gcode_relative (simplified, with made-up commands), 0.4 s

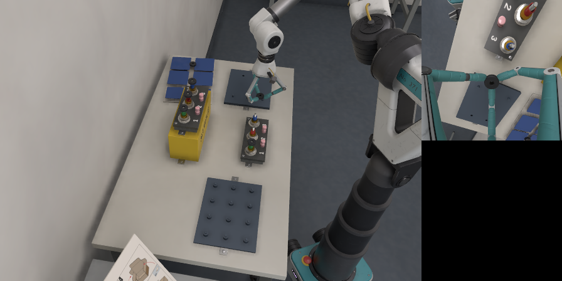R 162 -511 73, 0 0 -100, 82 -57 0, 24, tips 0 -18 167, 16 9 167, -16 9 167. Base. Camera 743 461 1063, -25 -63 -74, -94 35 2

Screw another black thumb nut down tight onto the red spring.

G91 G1 X53.2 Y78.7 Z7.2 A-0.2 B-0.1 C31.3 S8.1
